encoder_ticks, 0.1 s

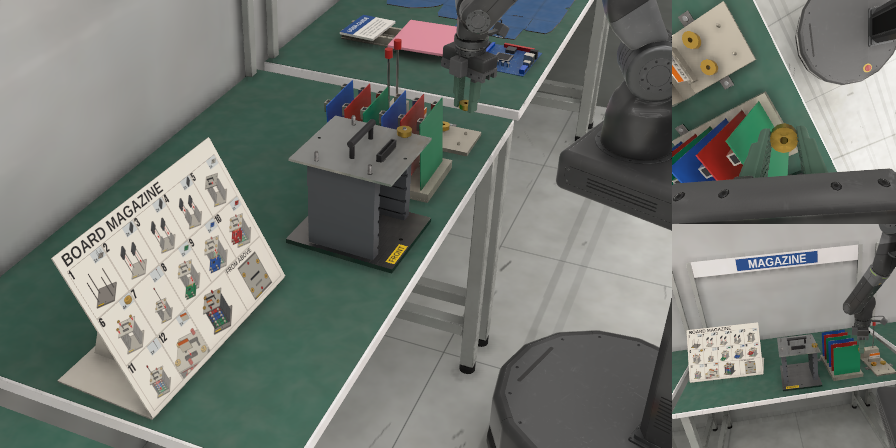R joints -37 28 113 -1 38 -47, 381 155 984, 1 -1 -100, -99 11 -1, 27. Torso joints 537. Base. Camera -606 1736 1906, 54 -63 -55, -76 -65 0
1631,2372,3332,2037,2484,1519,27,537,0,0,2048

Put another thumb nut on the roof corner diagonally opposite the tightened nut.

1548,2347,3273,2048,2570,1293,22,537,0,0,2048
